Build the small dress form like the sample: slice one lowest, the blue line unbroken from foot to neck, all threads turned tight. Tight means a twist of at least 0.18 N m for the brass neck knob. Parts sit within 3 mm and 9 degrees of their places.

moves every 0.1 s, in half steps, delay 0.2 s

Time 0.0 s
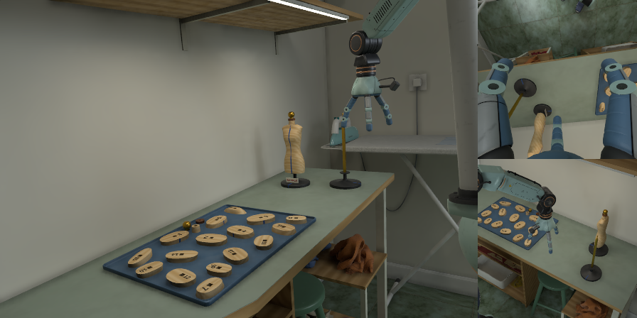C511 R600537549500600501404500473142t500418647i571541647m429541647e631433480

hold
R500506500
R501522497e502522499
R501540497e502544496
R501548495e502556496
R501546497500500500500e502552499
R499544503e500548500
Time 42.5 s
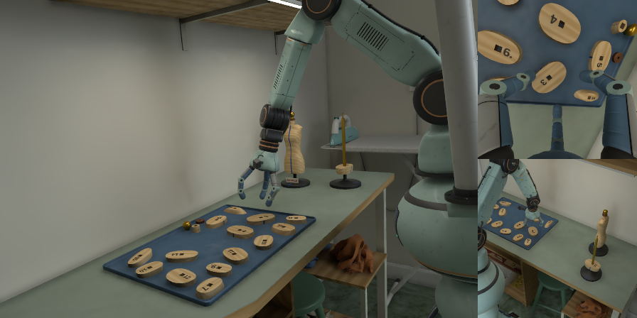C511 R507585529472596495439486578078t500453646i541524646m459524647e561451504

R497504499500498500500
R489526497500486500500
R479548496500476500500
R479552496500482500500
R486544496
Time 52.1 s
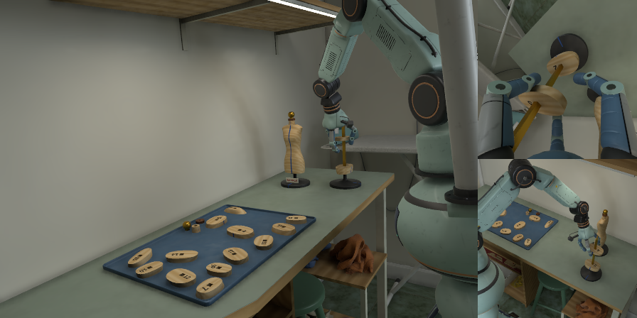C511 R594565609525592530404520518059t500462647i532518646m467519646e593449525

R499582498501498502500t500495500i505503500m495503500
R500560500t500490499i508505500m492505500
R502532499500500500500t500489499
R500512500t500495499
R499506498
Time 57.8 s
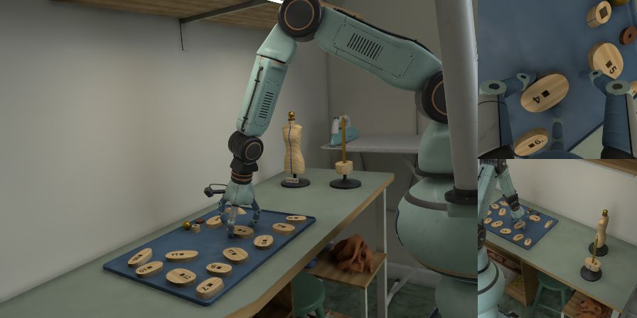C511 R488599509480596520525485596077t500453646i540523646m460523646e542463487

Rt500512500i490494500m510494500
R500502500500500500500
Rt500512500i490494500m510494500
Rt500501500i499500500m501499500
Rt500504499i498499499m504495499
R499502503t500505498i498499499m505494498
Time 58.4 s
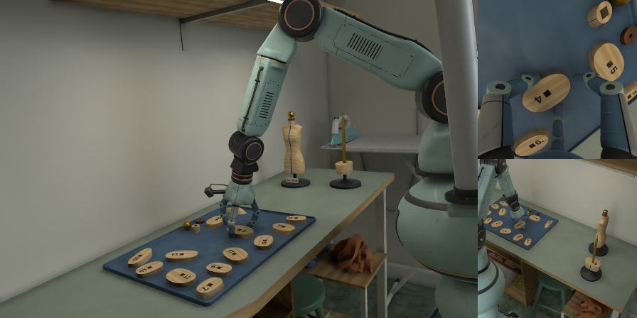C511 R489599509479596519525486596061t500460647i531518646m466522647e542463487

Rt500508499i495497499m508493498
Rt500508499m507493498
hold
hold
R498486501m505492499
R502468503
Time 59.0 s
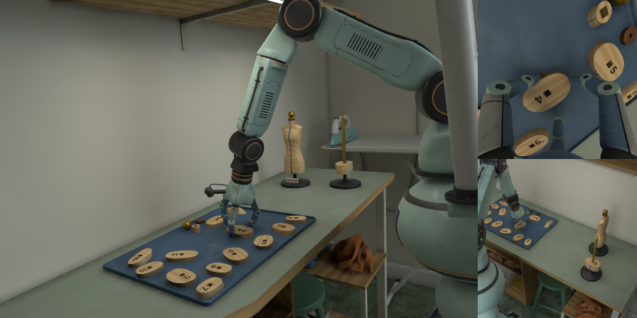C511 R489599509479596519525486596057t500461647i527516645m467521646e542463487

R514444513500498500500
R530428524500496500500
R548428539499492498500
R562438552499488498500
R569446560499486498500
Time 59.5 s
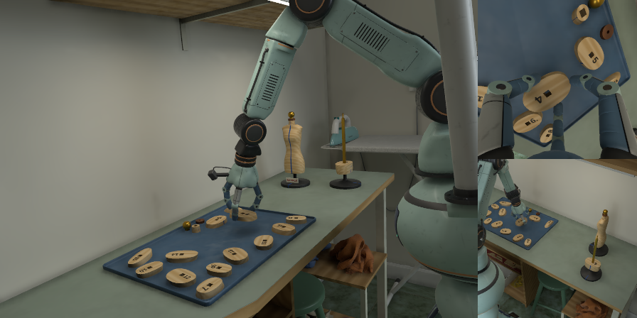C511 R493586513479596519523486596057t500462647i526515645m466522647e549454488

R574452561499484498500
R574456561498484497500
R575458563500484496500
R577460562501482497500
R578460564499480498500
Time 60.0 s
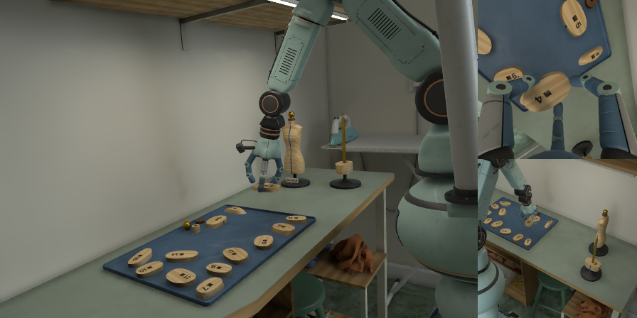C511 R511573528478596516511487599057t500462647i526515645m466522647e567441493

R580462563499480498500
R580462563499482498500
R578462559499482498500
R579462558501480497500m506491498
R579462561502480499500
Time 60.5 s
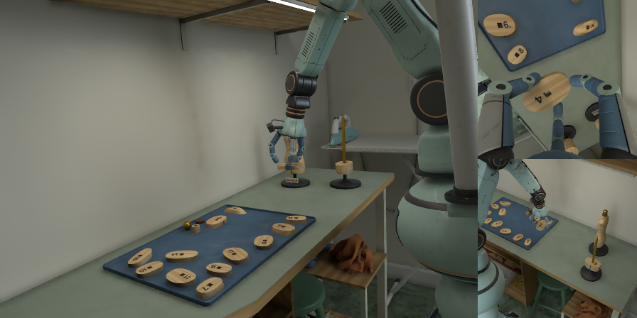C511 R535561547476597510492487599057t500462647i526515645m466522647e583434497

R579460561500480500500
R577458562499480498500
R575456563499480498500
R572454565500480500500
R569452564500480500500
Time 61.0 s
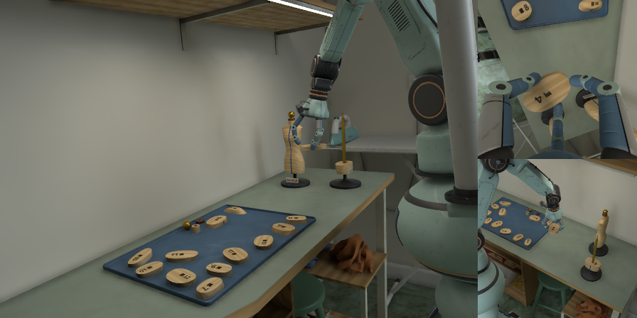C511 R556550564475597506473487596057t500461647i526515645m466521647e594432499

R565448566500482500500
R563446570502482499500
R561448571500482500500
R560448572500482500500
R555452577500482500500
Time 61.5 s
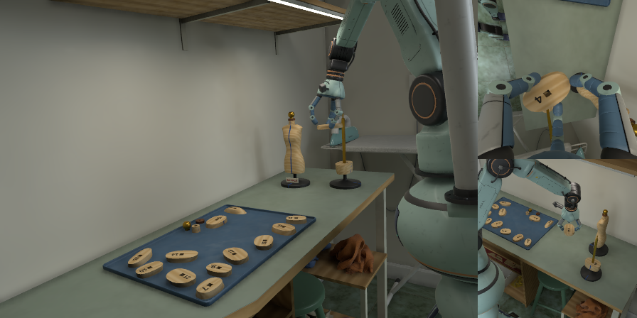C511 R575535582473596501456487589057t500461647i526515645m466521647e601433505

R553456580501484502500
R551464586501484502500
R547474591501486502500
R539488588501488502500
R530500582501490502500
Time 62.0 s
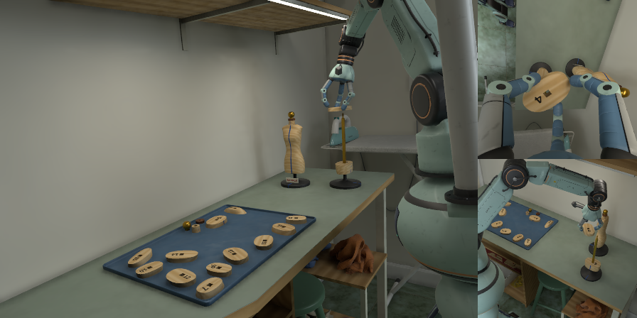C511 R588524602473596497444487581057t500461647i526515645m466521647e607442520

R518508559501492502500
R507510537
R503504517502498499500
hold
hold
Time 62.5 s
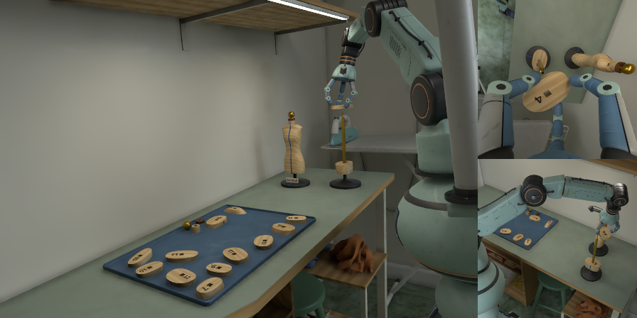C511 R596523621472596494437486576057t500461647i526515645m466521647e612459537

hold
R493504476503502501500
R489508456t500505499i501501500m505492498
R491506459t500504499i502501500m505493498
R494510478m504493498
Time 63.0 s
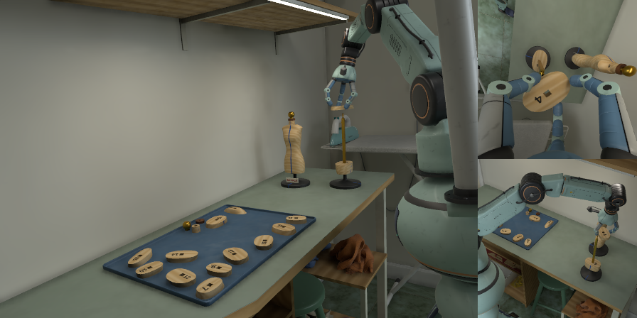C511 R595524618472596495437485576057t500461647i526515645m466521647e611457536

R499514494i502501500m504494499
R500518500t500504499
R500522500
R499526498t500503499m503496499
R500524500t500501500m501499500
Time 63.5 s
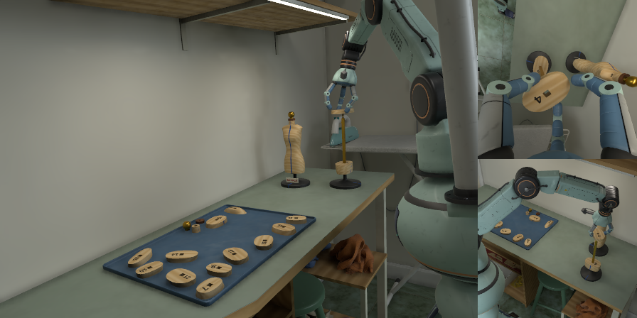C511 R594528614472596496437485576059t500461647i529517645m465521647e610451531

R500518500501500497500t500499500m499501500
R496512500503500485500t500497500i503501500m497502500
R492508498505500472500t500495500i505503500m495502500
R490510499505500465500t500493500i509505501m494503500
R491512500507500464500t500496500i508505501m497501500
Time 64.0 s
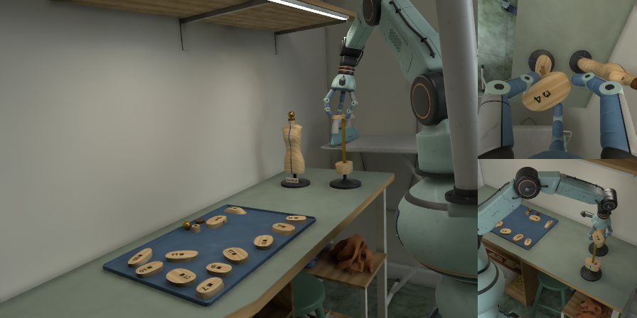C511 R594533613479598497436489576064t500458647i530517645m464522647e609452531

R491512500507500464500i506504501
R492514498506500462500
R493516500506500462500i502501500
R493518500505500465500t500505500i496497500m504497500
R493522500505500465500i496497500
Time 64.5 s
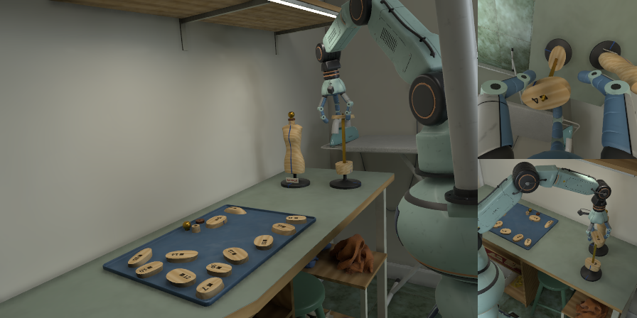C511 R592537613514599503435507576076t500453647i539523647m460524647e599451529

R495522499506498467500t500505500m504497500
R497514499504498479500t500505500i496498500m505497500
R500506500502498492500t500503499m503498499
R501502497502484499500t500503499i495498499m504498499
R500500493500470500500t500502500i498499500
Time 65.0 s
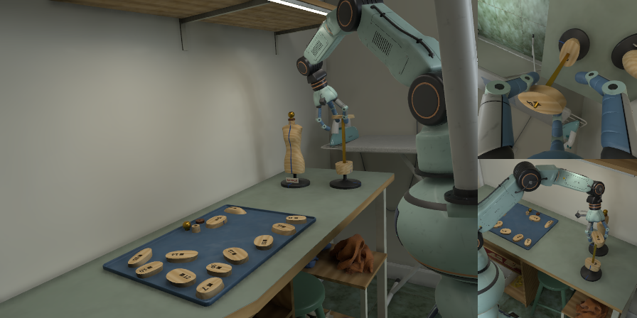C511 R592541613539592507438520576064t500460647i535520647m465520647e591455530

R503500489498464501500t500503500i497498500m503498500
R503500489498464501500t500500501i501501501m500500501
R504498491500464500500t500499500
R504500491500462500500i502501500
R504500491500462500500
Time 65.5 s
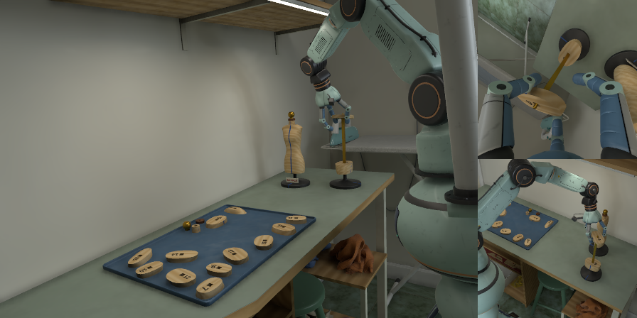C511 R592541612535592518419520555058t500462647i532518647m468519646e592449525

R505500493500464500500
R505500493500464500500
R505502493500466500500
R504510495501478502500
R502524499
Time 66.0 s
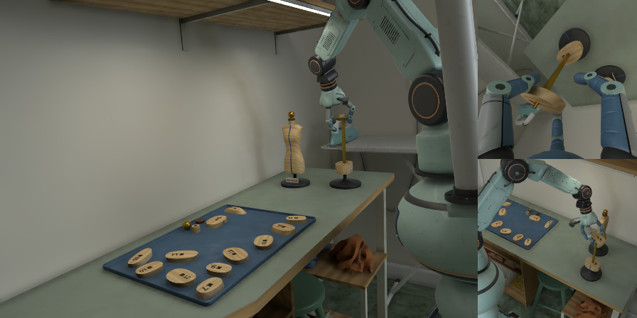C511 R593541610527592530405520523061t500461646i533519647m467519647e594443518

R500550500
R498572501
R500582500
R500582500t500501500
R500580500
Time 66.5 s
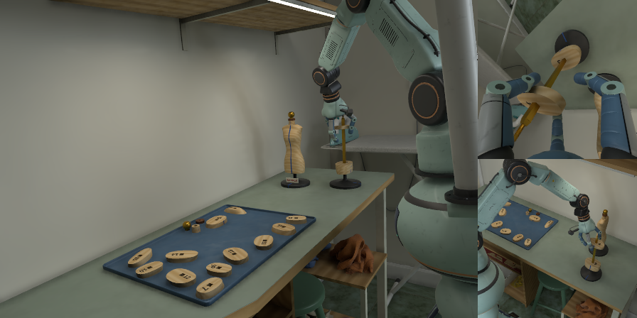C511 R593554609524592531404520518061t500461646i533519647m467519647e594445520

R500580500
R500582500
R499578498t500495501i505503500m495503500
R499554498t500490500i508504500m492505500
R500530500t500489500i507504500
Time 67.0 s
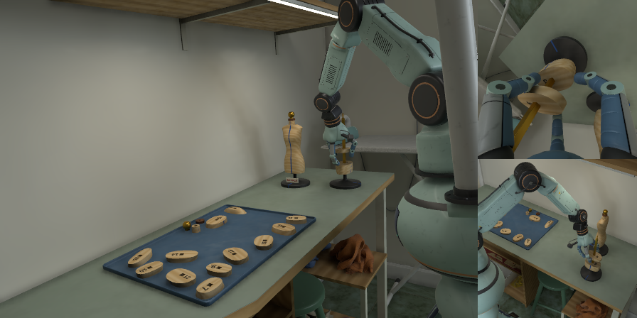C511 R594577609524592531404520518061t500461646i533519647m467519647e592455530

R500512500t500494500
R500506500t500499500
hold
Rt500502500
hold
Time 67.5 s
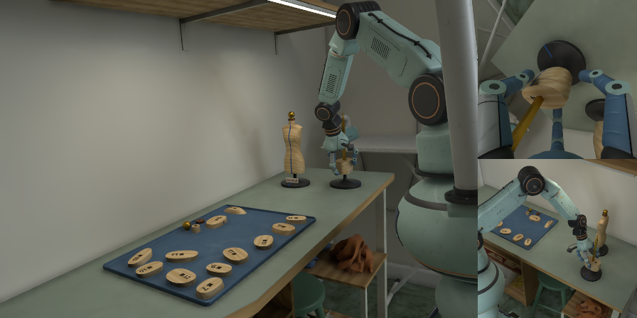C511 R593583609524592531404520518079t500451647i540523647m459524647e590460534

hold
R494494494
R489486485
R480472472
R465464463498500501500t500501500i499500500m501499500
R442474459494500501500t500503499i496498499m504497499
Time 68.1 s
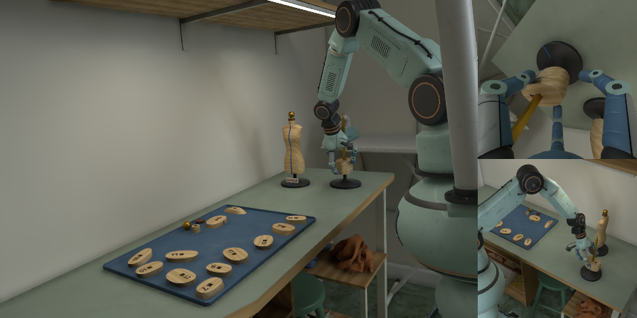C511 R592582608524592532404520518078t500453647i541523647m459524647e590459533

R421492462490498503500t500501500i499500500m500499500
R405514471488496507500t500503500i496498500m504498500
R401532480484496509500t500501500i500500501m500501500
R401538483483496510500m501500500
R400534481483496510500m499500500
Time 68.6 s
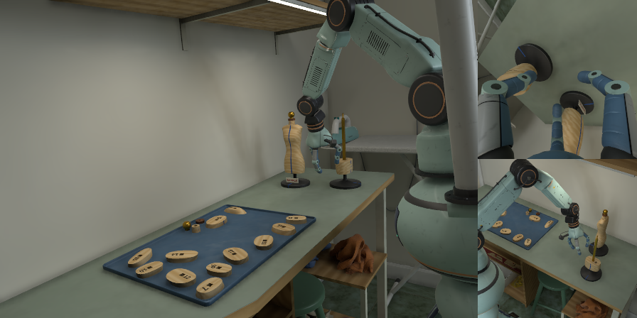C511 R572579597520595525403517514072t500455647i538522646m462522647e583455526

R399530477484496512500
R397526473484496512500
R399518468484496512500
R400514463484494512500
R403510459485494511500
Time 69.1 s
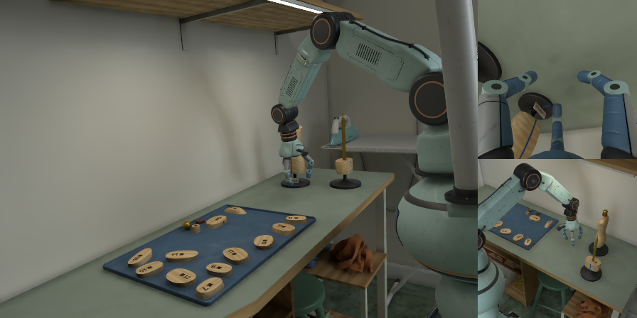C511 R543587590511599510401510509073t500456646i538522647m461522647e571467529

R405504455485496511500
R406498448484496512500
R408494444486496512500
R414490438488496511500
R418482434487496510500
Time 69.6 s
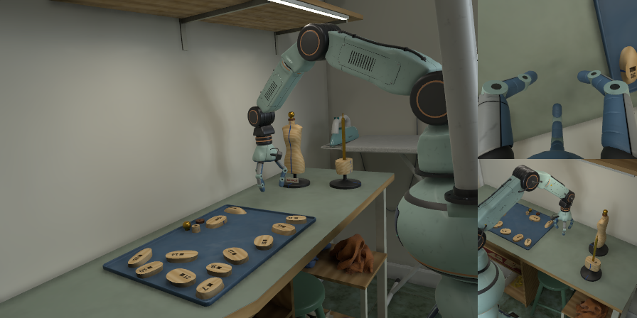C511 R516589577501600496400501503073t500456646i538522647m461522647e561474526

R420478428487498510500
R425476425487498510500
R430476422489496509500
R432478421489496509500
R433482419491498508500
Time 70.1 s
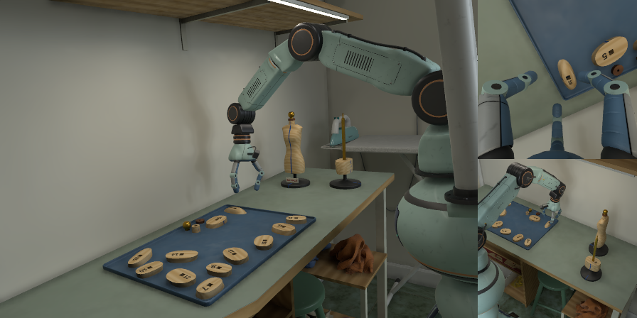C511 R494583557493599485400493500073t500456646i538522647m461522647e553474519

R435490418491498508500
R440508426492498507500
R446522438493498504500
R464528461495500503500
R478524482
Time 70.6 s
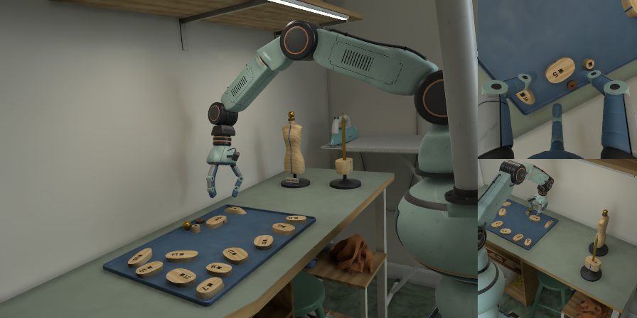C511 R476582535488596477401487499073t500456646i538522647m461522647e546474510

R492514493
hold
hold
hold
R495522491500498500500
R492544482
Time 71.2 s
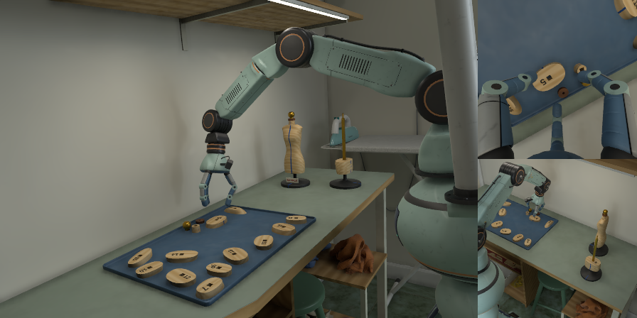C511 R472586531487596475401486499073t500456646i538522647m461522647e543478508

R492550482
R494544490
R499534494
R501524497
R500514500
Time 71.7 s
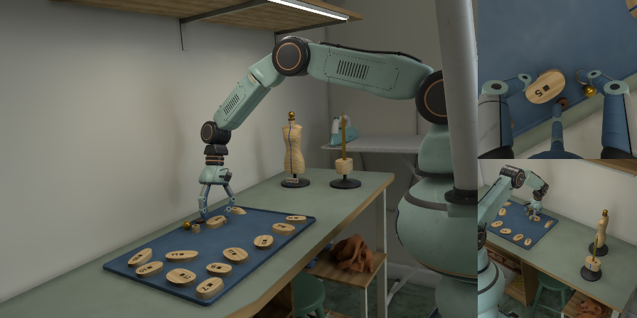C511 R471594528487596475401486498073t500456646i538522647m461522647e540485508

hold
R500502500
Rt500506500i495497500m505497500
Rt500512500i489494500m511494500
Rt500512500i489493499
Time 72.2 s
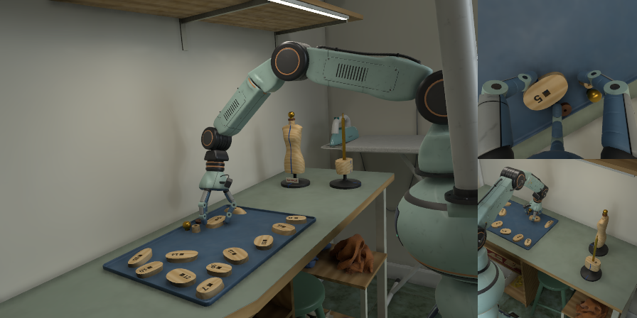C511 R471599527487596475401486498073t500456646i538522647m461522647e539487508

Rt500504500i497498499m504498500
Rt500501499i498499499m503496499
Rt500503498i498499498m505493497
hold
Rt500508499i495497499m507493498
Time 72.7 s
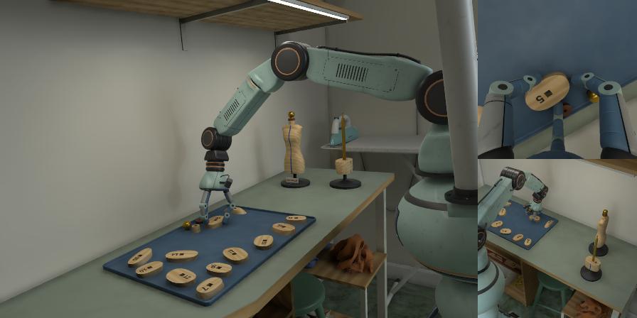C511 R471599527487596475401486498058t500463647i530517646m467521647e539487508

hold
Rt500508499
Rm507492498
R500498500
R500486500
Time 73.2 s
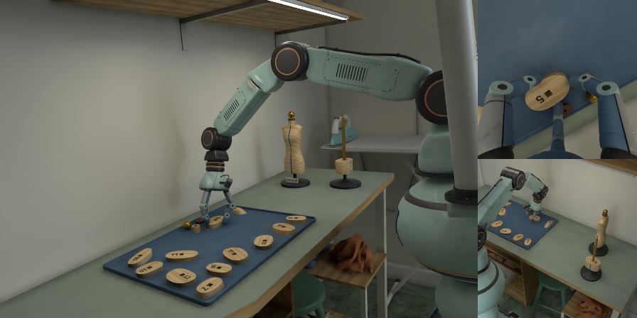C511 R471599527487596475401486498052t500464647i524514645m468520647e539487508

R502468503
R516450523500502500500
R532444544500504500500
R549452566500508500500
R562470580500512500500m506491498
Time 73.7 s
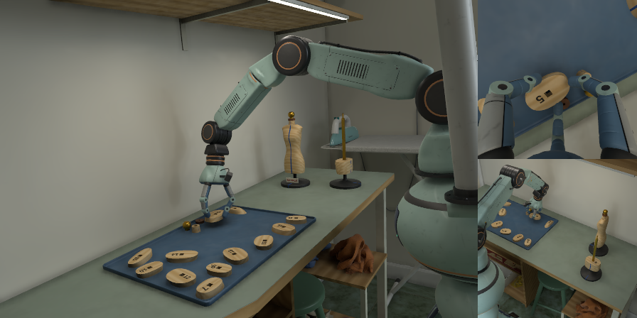C511 R472593529487596475401486499052t500464647i524514645m468520647e541482508

R567480586501514497500
R566484584501514497500
R569488585502514499500
R571488584502516499500
R573486580501516497500
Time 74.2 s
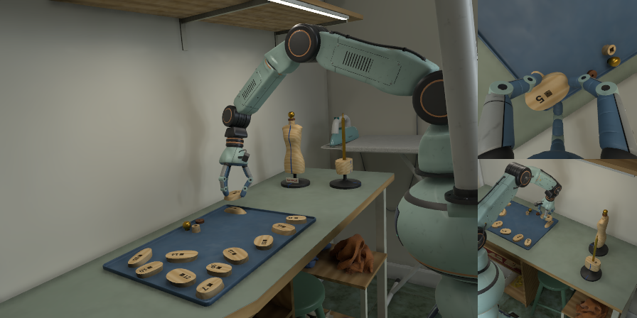C511 R488584550485596477401486509052t500463647i524514645m468520647e552475518

R575484579501516497500
R578480575502516499500
R581474569502518499500
R584466563502518499500
R584460554502518499500
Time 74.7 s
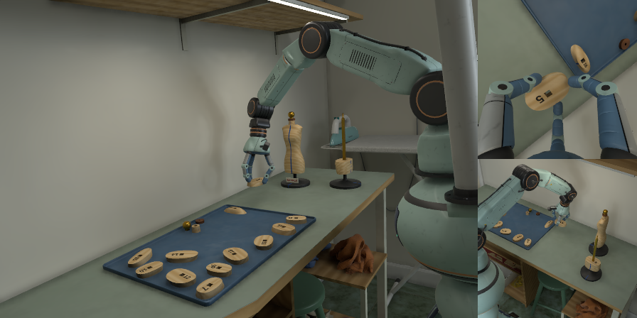C511 R509580573482596480404487524052t500463647i524514645m468520647e564472527

R586450545500518500500
R587444536500518500500
R587438527502518499500
R584432521501518497500
R582428518499518498500
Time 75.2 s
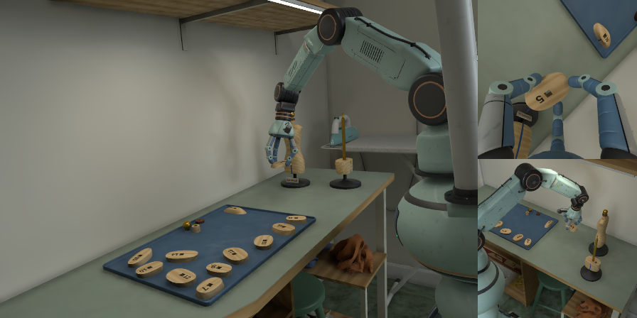C511 R532568587478596484410486541052t500463647i524514645m468520647e578462530

R581426516500518500500
R581426516498518501500
R578426520498518501500
R578428527500516500500
R577430534500516500500
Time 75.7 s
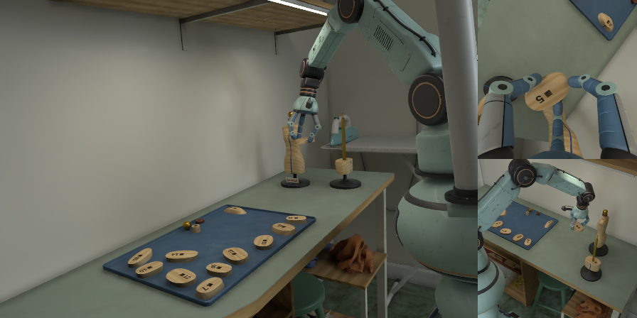C511 R555548593476596489418486556052t500463647i524514645m468520647e592449525

R577436541498516501500m505490498
R578444548498516501500
R578454557500514500500
R578462564500514500500
R573476567498514501500
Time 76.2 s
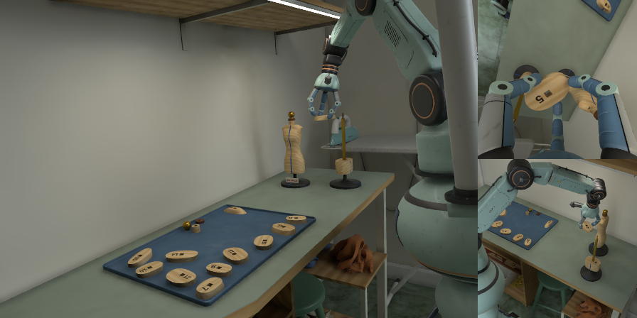C511 R577529603473596492428486568052t500463647i524514645m467519647e602446525

R561490562498510501500
R541498548500506500500
R524500530502504499500
R511500512
hold
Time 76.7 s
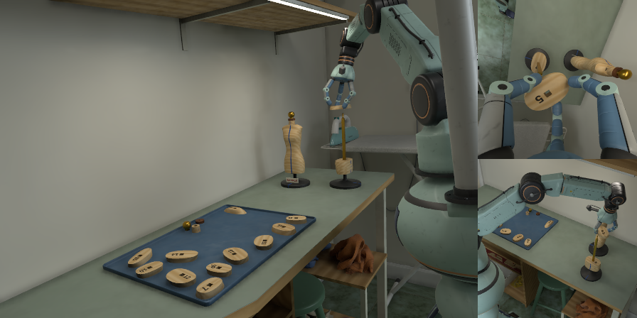C511 R594523618472596494436486575053t500463647i524514645m467519647e611458536

hold
hold
hold
R493504476500498500500t500505499m505494499
R489508456498496501500t500502500m502498500
R491508459t500501500m501500500
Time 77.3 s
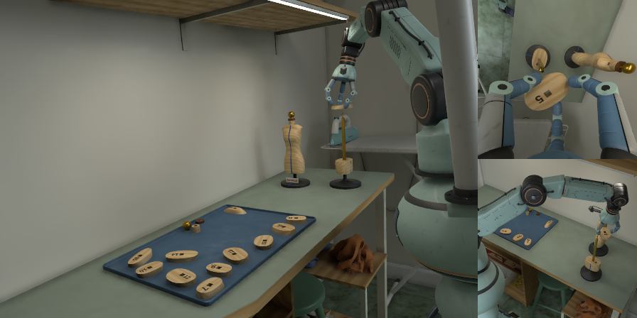C511 R596523621472596495437486576053t500463647i524514645m467519647e612459538

R494510478499498498500t500501500
R498514492
R500518500
R500522500
R500526500t500495499i505503500m495501499
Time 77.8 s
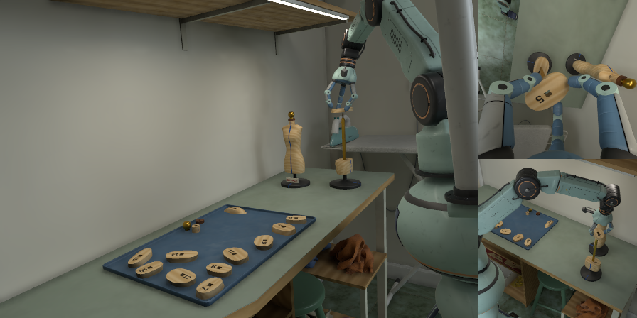C511 R594526613473596493435486575054t500463647i524514645m466521647e610452532

R500524500t500490499i513508501m491503499
R500518500501500497500t500489499i513508501m491504499
R497512499504500486500t500496500i510506501m498501500
R492510498505502472500i505503501
R489508497506502467500
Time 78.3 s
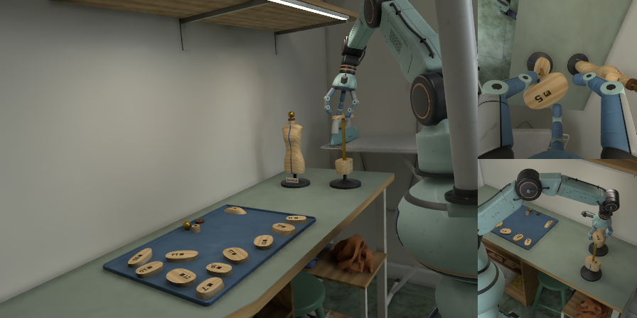C511 R594532613473596493435487575071t500454646i533520646m459523646e610453533

R490508499508500466500t500501500i502501500
R491512500509500463500i501500500m501500500
R493516500507500464500
R493516500507500464500
R493518500508502466500t500505500i496497500m504498500
